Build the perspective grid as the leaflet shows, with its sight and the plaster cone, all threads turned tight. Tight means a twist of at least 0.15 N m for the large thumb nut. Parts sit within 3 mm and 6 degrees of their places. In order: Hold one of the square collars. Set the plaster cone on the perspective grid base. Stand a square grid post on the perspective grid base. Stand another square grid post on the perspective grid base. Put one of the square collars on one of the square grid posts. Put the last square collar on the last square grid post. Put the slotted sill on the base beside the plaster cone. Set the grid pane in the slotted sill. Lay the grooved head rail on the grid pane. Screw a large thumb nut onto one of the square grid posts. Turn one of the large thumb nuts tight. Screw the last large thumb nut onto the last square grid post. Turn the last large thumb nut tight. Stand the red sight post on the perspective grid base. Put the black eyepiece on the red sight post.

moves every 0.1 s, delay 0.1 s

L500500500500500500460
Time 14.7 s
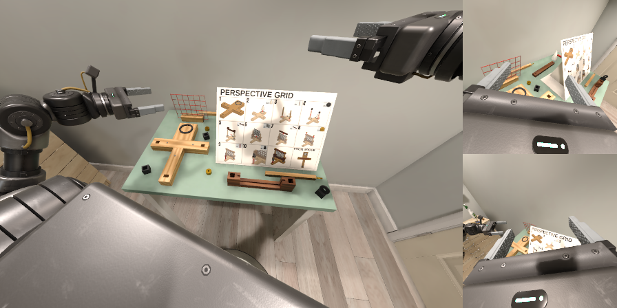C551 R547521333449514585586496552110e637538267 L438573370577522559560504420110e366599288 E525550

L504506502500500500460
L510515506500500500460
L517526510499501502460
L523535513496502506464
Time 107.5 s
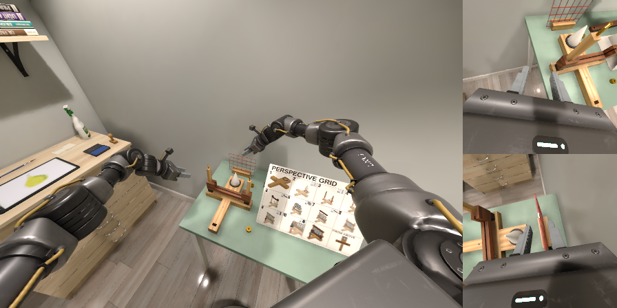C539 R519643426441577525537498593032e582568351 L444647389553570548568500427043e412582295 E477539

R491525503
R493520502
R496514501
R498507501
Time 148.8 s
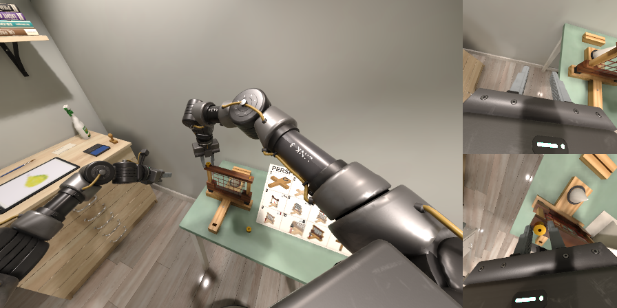C539 R473631387500600500588500547031e516544342 L422639381527570567593500463043e385593276 E477539

R500500500500444500500e500500500
R500500500500443500500e500501500
R500500500500443500500e500500500
R500500500500444500500e500500500
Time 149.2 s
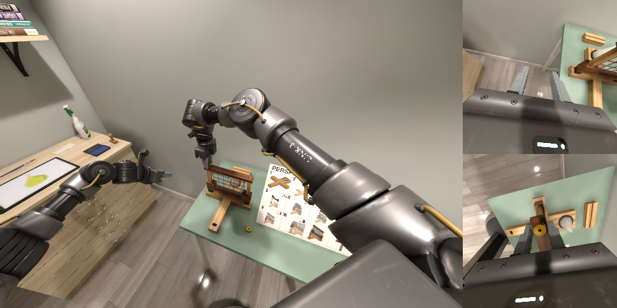C539 R473631387500600500526500596031e516544342 L422639381527570567593500463043e385593276 E477539

R501499499499444500500e500500500
R501500499499443500500e500500500
R500500500500444500500
R500500500500444500500
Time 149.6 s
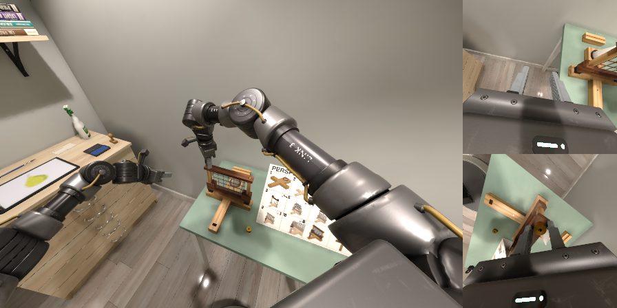C539 R473631387500600500448500586031e516544342 L422639381527570567593500463043e385593276 E477539

R500499500500444500500
R500499500500456500500
R500500499500478500500
hold
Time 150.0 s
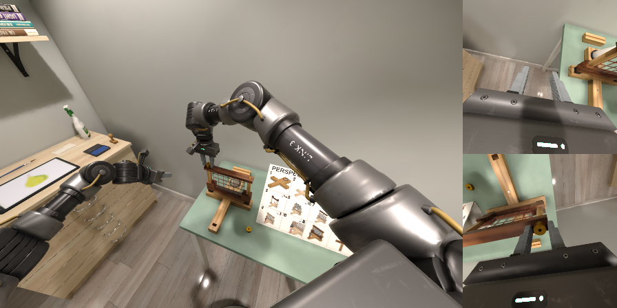C539 R473631387501600500406500533031e516540341 L422640381527570567593500463043e385593276 E477539

R500500500500500500500
hold
R500500500500500500469
hold
hold
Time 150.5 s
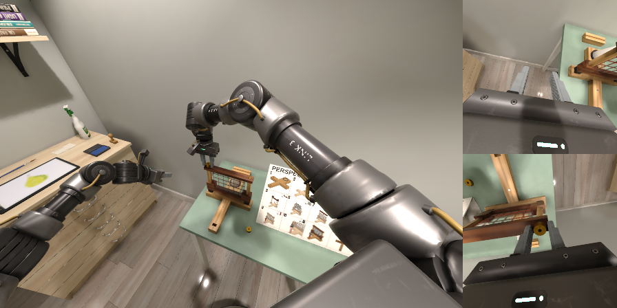C539 R473631387500600500405500531031e516539341 L422640381527570567593500463043e385593276 E477539

hold
R501500500500501500500
R501500500500508500500
R500500500500518500500
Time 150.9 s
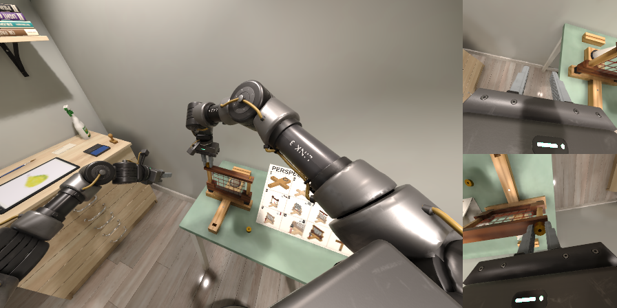C539 R473631387500600500405500533021e516539341 L422640381527570567593500463043e385593276 E477539

R500500500500534500500
R500500500500548500500
R500500500500555500500e499515502
R500500500501556500500
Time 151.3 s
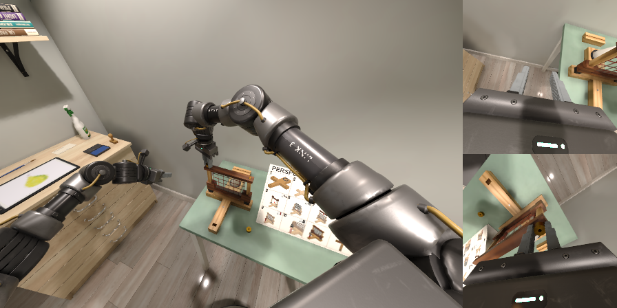C539 R473631387500600500436500577021e516542342 L422640381527570567593500463043e385593276 E477539

R500500500501556500500
R500500500501556500500
R501500500500557500500
R500500500501556500500e499502499
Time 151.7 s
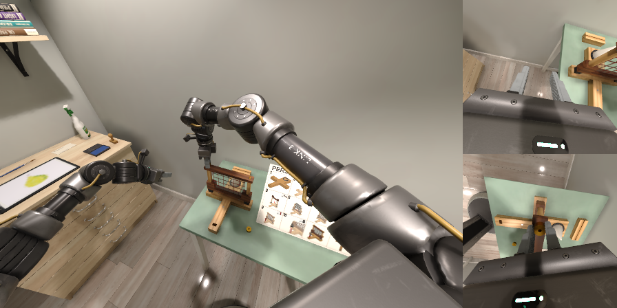C539 R473631386500600500511500599021e515548342 L422639381527570567593500463043e385593276 E477539

R500500500501556500500
R500500500501556500500e501499500
R501500500500556500500e500500499
R501500500500556500500e500499499
